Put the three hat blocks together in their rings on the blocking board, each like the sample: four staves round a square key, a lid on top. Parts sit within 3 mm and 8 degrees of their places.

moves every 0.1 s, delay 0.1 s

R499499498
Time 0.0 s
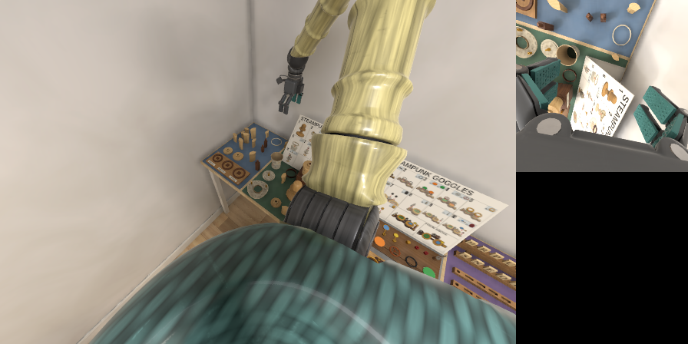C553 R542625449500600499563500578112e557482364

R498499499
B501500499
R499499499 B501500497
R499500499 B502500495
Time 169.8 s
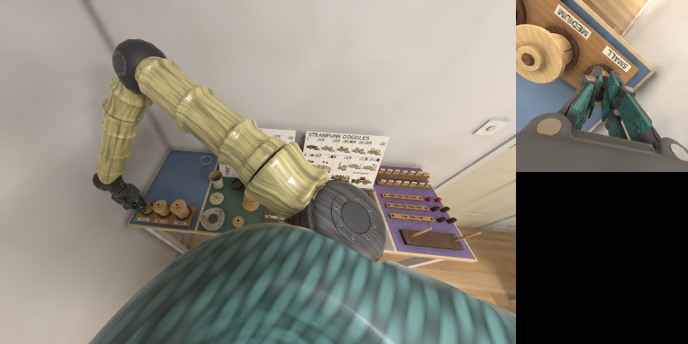C553 R359690339501600500404501473011e434540354

R500502500500500500515
R501502500500500500506
hold
hold
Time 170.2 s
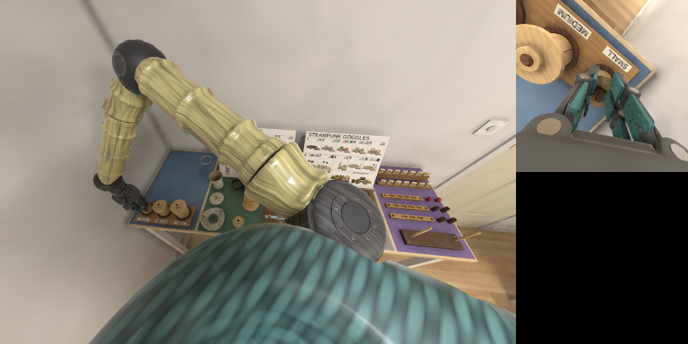C553 R359691339501600500404501473018e434540354

R500494499
R500485499
R502473500
R505461499500501500500
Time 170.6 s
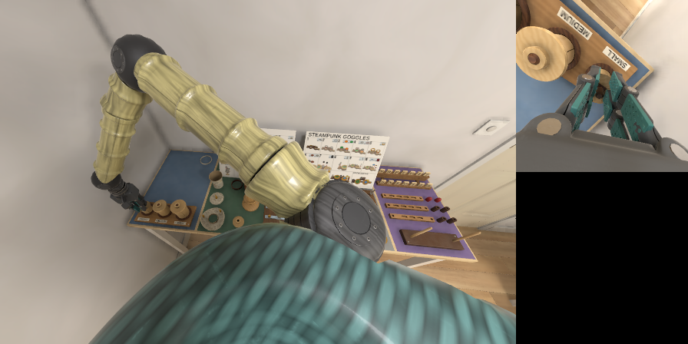C553 R359687339501600500404501473017e435538354

R517459497500502500524e519464504
R533466496500503500500
R546478496500504499500
R552488495500505499500
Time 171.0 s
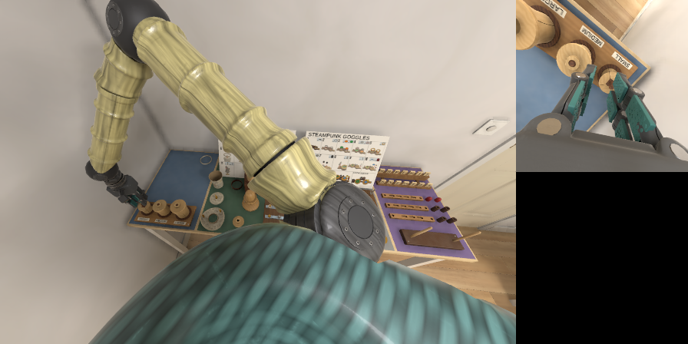C553 R369671338501600500403501476038e443523355

R554497494500505499500
R555502494499505499500
R555505495499505499500
R555507495500505499500
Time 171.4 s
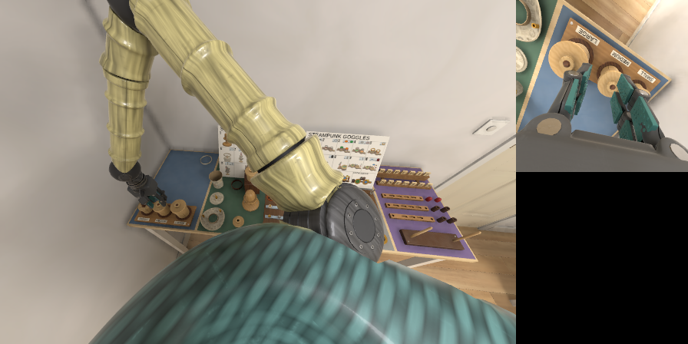C553 R392670336501600500401501484041e450509354

R554509494500504500500e498482484
R553510494500504500500e492485479
R553512494500505499500e483488469
R553513495500505499500e471492454
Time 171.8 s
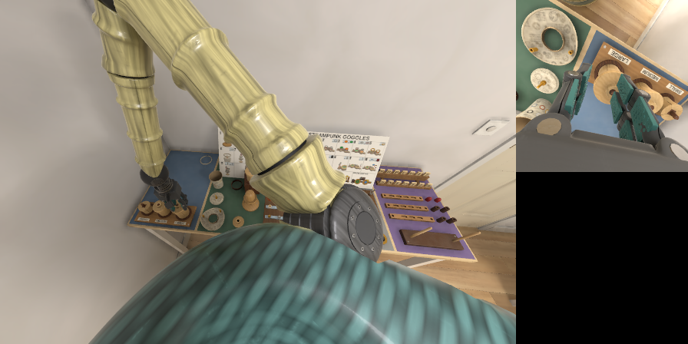C553 R412674334500600500401500489041e449501346

R550513494500504499500
R544511494500504499500
R540511495501504499500e464514450
R543513496501504499500e467522459
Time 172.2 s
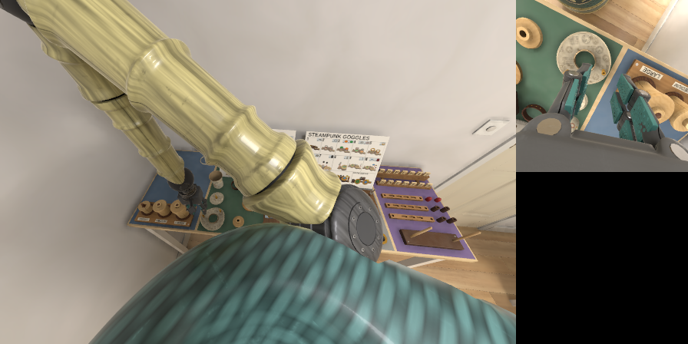C553 R436679332501600499400501497041e434500324

R549515496500504500500e474528477
R551517495500504500500e482530498
R551518496500504500500e489532515
R550519496500504499500e494533527
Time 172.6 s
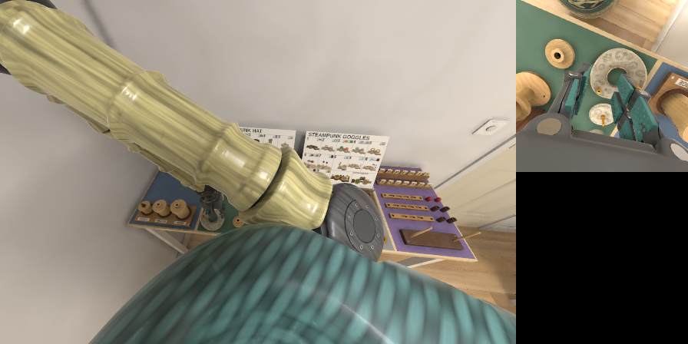C553 R457686330500600500400500503041e423511314

R547519496500504499500e500532536
R537516496501504500500e503528534
R526513497e500524521
R513507498500501499500
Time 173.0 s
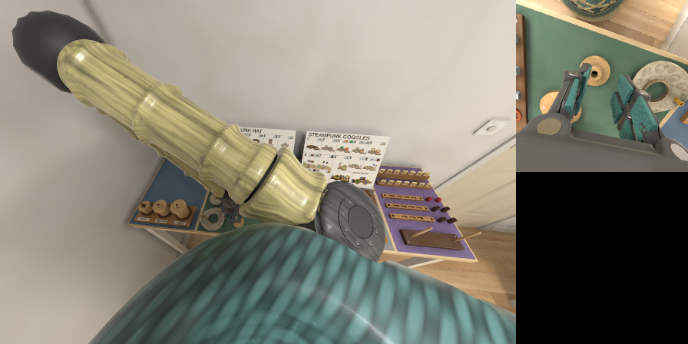C553 R473692328500600500400500509041e422525327

R504502498
R500500499
hold
hold
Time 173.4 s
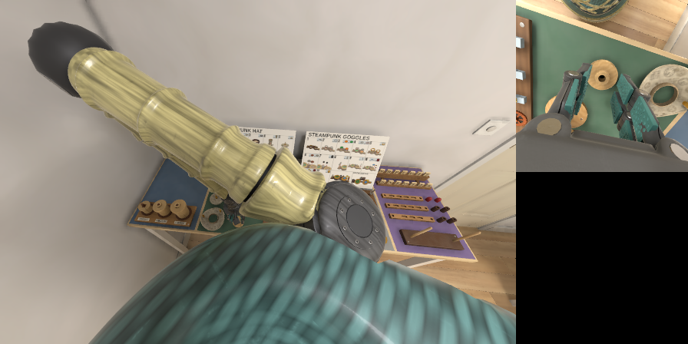C553 R477694328501600500400501510041e422528330

R500504500
R500510500
R500515500
R500516500
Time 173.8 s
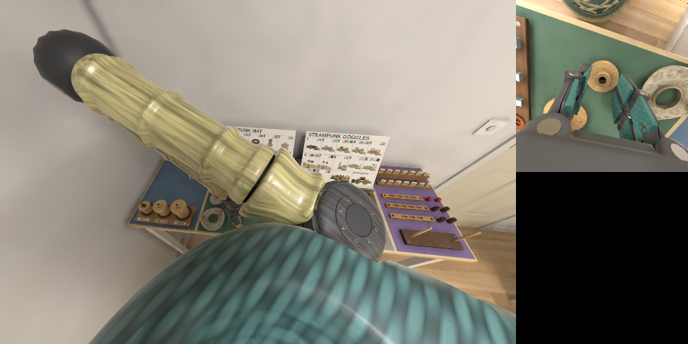C553 R477697328501600500400501510041e421531330

R501513500
R500509500
R500505500
hold
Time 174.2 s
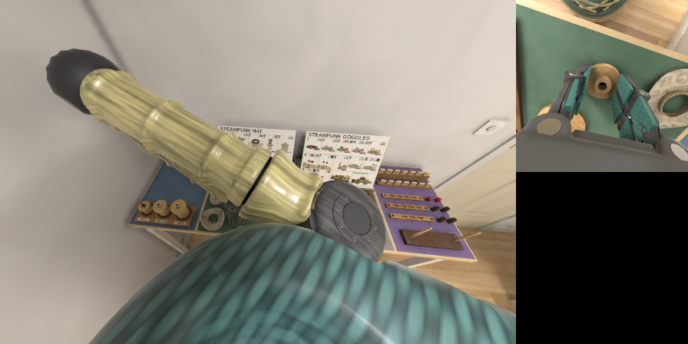C553 R477702328501600500400501510041e419538331

hold
R500500499500500500474
hold
R500500500
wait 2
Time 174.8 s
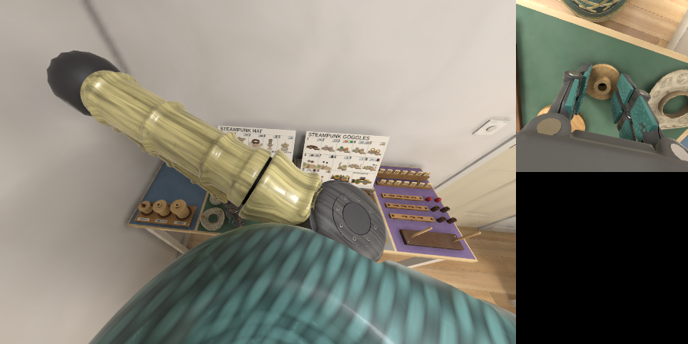C553 R477703328501600500400501510036e419538331

hold
hold
hold
R499490500500500500491
R497479500
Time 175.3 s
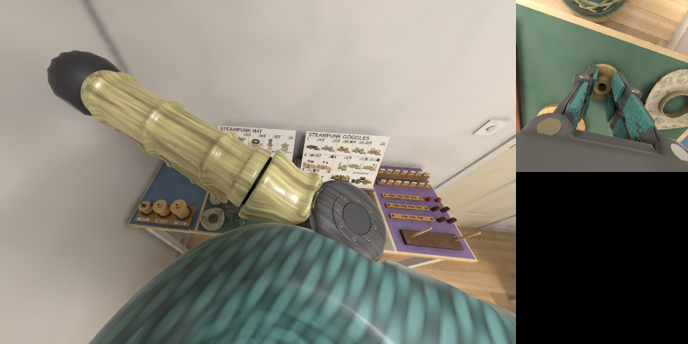C553 R477703328501600500400501510023e419538331

R488468501
R478463502
R467463503500500500500
R458467505
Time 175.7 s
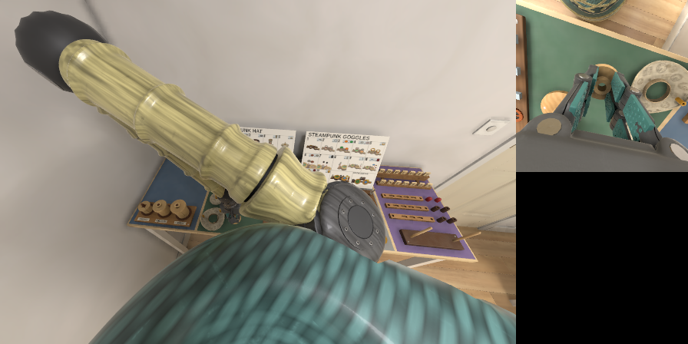C553 R472691329501600500400501510023e424522328

R452473506
R450477507
R449481507
R448483507
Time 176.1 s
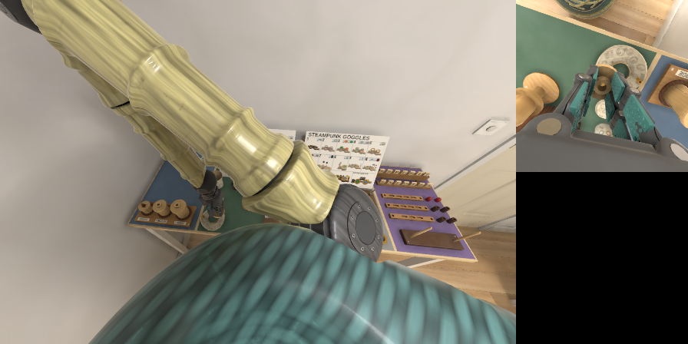C553 R452678331501600500400501510023e434501325

R447486507
R446488507
R446491506
R446492506e504502509
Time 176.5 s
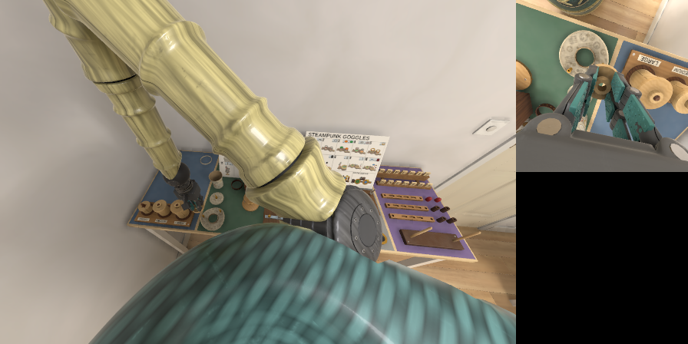C553 R432673334501600500400501509023e442494329

R446493507e501506508
R446495507e498509508
R446497507e494513507
R446498507e491515506
